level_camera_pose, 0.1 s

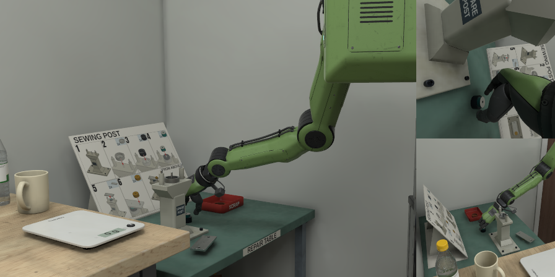R -74 451 1591, 0 83 56, -100 -2 3, 26, tips 15 18 124, 15 75 126, 6 44 74, -10 40 66. Base. Camera 1265, 0 14 99, 100 2 0
R481613648500583556400498503026t500500500i500500500m500500500r500500500 B500500500

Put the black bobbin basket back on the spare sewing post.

R481616648499583556400498502020t500504500i500493500
